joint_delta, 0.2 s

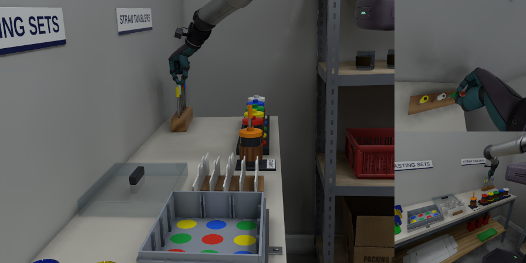R joints -2 98 -76 59 113 42 -39, 693 -317 159, 0 0 -100, 85 -52 0, 0, tips 16 37 122, 16 58 123, 7 43 73, -10 40 65, -22 39 58. Torso joints 897. Base. Camera 374 1251 385, 16 -95 -25, -99 -16 -5

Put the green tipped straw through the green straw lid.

R506514510486506484498511t499492502i498508502m500500501r500500501l500500500 B500500500
